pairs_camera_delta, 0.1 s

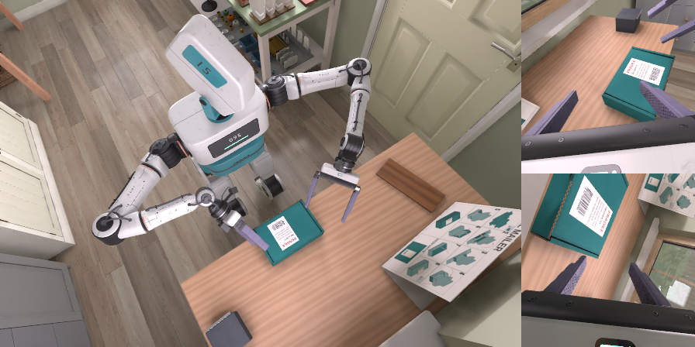R -7 251 1003, 69 67 28, 41 -5 -91, 88. L 236 137 1022, -28 91 30, -90 -36 25, 128. Base. Camera 1954, -9 -40 -91

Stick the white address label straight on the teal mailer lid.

R: position x=+3 y=-22 z=+21 rotation rx=+0.9 ry=-5.9 rz=-6.8 grip=-40 | L: position x=+0 y=+0 z=+0 rotation rx=+0.0 ry=+0.1 rz=+0.1 | base forward=+0 left=+0 turn_left=+0.0
